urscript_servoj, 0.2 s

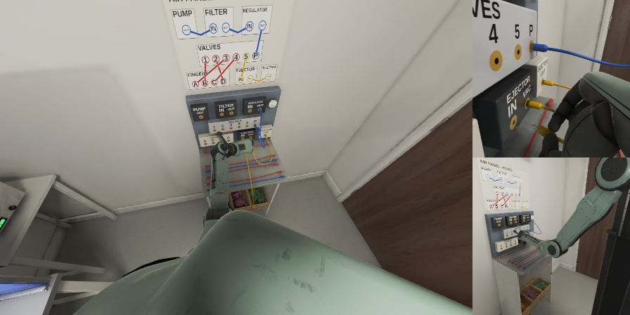R joints 62 29 66 -51 -63 105, 296 -711 868, 16 -56 -81, -82 -53 20, 0, tips 23 43 129, 24 67 132, 8 54 76, -14 52 67. Torso joints 652. Base. Head -65 52. Camera 61 -69 1625, 26 -56 -79, -91 -42 0
servoj([1.0788, 0.4997, 1.1523, -0.8853, -1.0920, 1.8340])
rq_move(255)
set_thumb([0.023, 0.043, 0.129])
set_index([0.024, 0.067, 0.132])
set_middle([0.008, 0.054, 0.076])
set_ring([-0.014, 0.052, 0.067])
set_torso([0.652])
set_base([0.000, 0.000, 0.0000])
set_head([-1.1425, 0.9067])

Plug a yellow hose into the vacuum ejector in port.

servoj([1.0850, 0.5288, 1.1079, -0.8852, -1.0828, 1.8357])
set_thumb([0.026, 0.059, 0.120])
set_index([0.029, 0.051, 0.121])
set_base([0.000, 0.000, 0.0004])
set_head([-1.1406, 0.9068])
